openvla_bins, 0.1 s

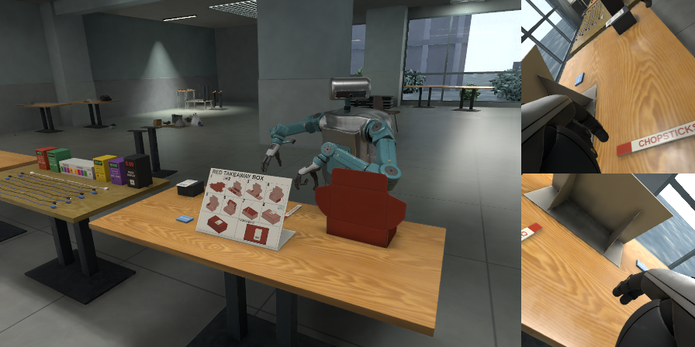R 69 -31 1935, 3 95 30, -66 25 -71, 96, tips 16 -22 118, 21 116 118, 4 116 120. L 219 72 1644, 2 96 29, 99 1 -11, 43, tips 15 -6 121, 15 -85 120, 6 -44 75. Base. Camera 1451, -3 -96 -29

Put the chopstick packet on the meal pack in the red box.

128 128 128 128 128 128 255 128 128 128 128 128 128 128 128 128 120 130 135 129 142 132 108 128 127 127 128 128 128 128 128 128 128 128 128
